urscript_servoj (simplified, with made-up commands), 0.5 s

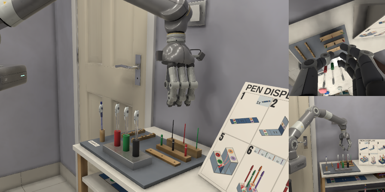R joints -5 51 -23 66 -8 74 38, 756 -127 957, 4 -13 -99, 29 -95 14, 15, tips 0 -20 176, 30 18 178, 0 18 178, -30 17 178. Torso joints 751. Base. Camera 648 -931 1118, 1 98 -19, 100 0 3
servoj([-0.0864, 0.8915, -0.4029, 1.1471, -0.1468, 1.2863, 0.6560])
rq_move(230)
set_thumb([0.000, -0.020, 0.176])
set_index([0.030, 0.018, 0.178])
set_middle([0.000, 0.018, 0.178])
set_ring([-0.030, 0.017, 0.178])
set_torso([0.751])
set_base([0.000, 0.000, 0.0000])

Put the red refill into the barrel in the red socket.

servoj([-0.0860, 1.0449, -0.3845, 1.0083, -0.1189, 1.2604, 0.7137])
set_thumb([0.000, -0.021, 0.176])
set_ring([-0.030, 0.018, 0.178])
set_base([0.000, 0.000, 0.0001])
